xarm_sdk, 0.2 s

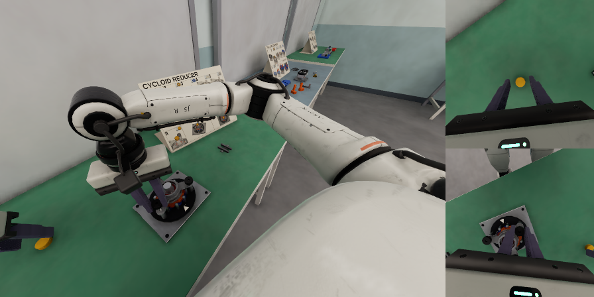R 390 -23 101, 0 0 -100, 21 98 0, 26. L 524 266 44, 34 -5 -94, -16 -99 0, 53. Base. Camera 137 -49 464, 60 -44 -67, -59 -81 0
right.set_servo_cartesian([390.4, -23.1, 100.9, -179.7, -0.1, 167.8])
right.set_gripper_position(170)
left.set_servo_cartesian([524.2, 266.5, 43.8, -179.7, -20.2, -9.5])
left.set_gripper_position(352)
base.move(0.0, 0.0, 0.0)

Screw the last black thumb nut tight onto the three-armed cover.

right.set_servo_cartesian([390.9, -23.2, 99.5, -179.8, -0.1, 167.7])
right.set_gripper_position(101)
left.set_servo_cartesian([524.3, 266.8, 43.4, -179.7, -20.1, -9.5])
base.move(-0.2, 0.0, 0.0)
